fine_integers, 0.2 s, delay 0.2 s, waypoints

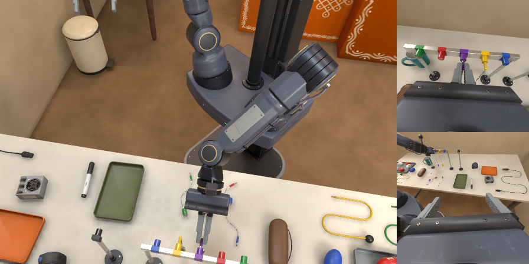R 357 -412 402, 55 67 -50, 77 -64 -1, 110. L 594 339 218, 67 49 -56, 59 -81 0, 6. Camera 783 520 1090, -39 -41 -83, -72 69 0
35729,-41215,40248,-21807,-10148,-12496,11000,59391,33935,21845,-24214,-7829,-12879,569

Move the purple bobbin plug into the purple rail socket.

35822,-41252,40212,-21809,-10154,-12501,11000,60227,34456,21903,-24188,-7802,-12945,0
